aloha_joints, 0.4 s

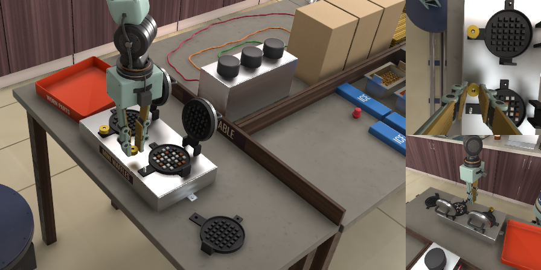R joints -22 40 126 -2 14 -138, 597 229 54, 1 0 -100, 31 95 0, 26. Torso joints 158. Base. Camera 1351 -632 1045, -41 66 -63, 80 60 10
[-0.387, 0.697, 2.200, -0.032, 0.236, -2.405, 0.15, 0.158, 0.000, 0.000, 0.000]

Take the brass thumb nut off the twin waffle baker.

[-0.386, 0.729, 2.204, 0.027, 0.211, -2.345, 0.24, 0.158, 0.000, 0.000, 0.000]
